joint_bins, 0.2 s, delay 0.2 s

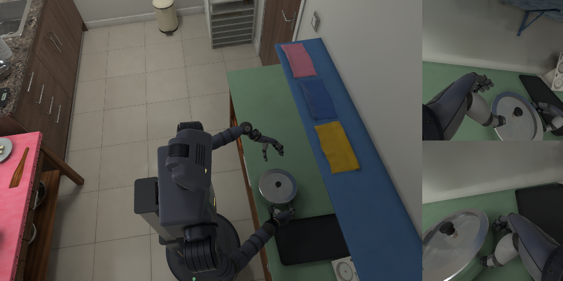R joints 11 7 -45 61 18 -5 59, 489 57 819, 10 76 -64, 99 -13 0, 75, tips 15 2 124, 21 92 125, 4 92 125, -13 93 121, -28 94 108. L joints -7 16 20 94 69 -59 -3, 481 288 969, 16 -75 -65, -98 -20 -1, 76, tips 16 -1 125, 21 -92 125, 4 -92 125, -13 -92 122, -27 -93 108. Torso joints 903. Base. Camera 136 -385 2378, 1 51 -86, 99 -12 -6

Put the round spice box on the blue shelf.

128 128 128 128 128 128 128 194 128 128 128 128 128 128 128 128 128 128 128 128 128 128 128 127 128 128 129 128 128 128 202 128 128 128 128 128 128 128 128 128 128 128 128 128 128 128 128 128 128 128
